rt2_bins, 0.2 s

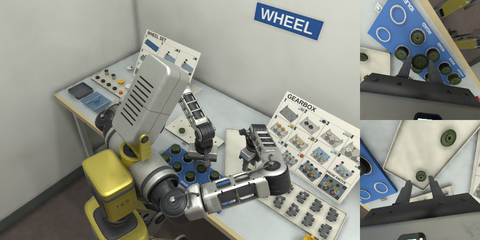R 490 -145 52, 0 0 -100, 100 5 0, 43. L 295 -54 93, 0 0 -100, -72 70 0, 39. Base. Camera -215 -588 1045, 44 59 -68, 80 -60 0

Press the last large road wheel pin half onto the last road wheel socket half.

0 128 128 128 128 128 128 154 118 106 123 128 128 128 188 128 128 128
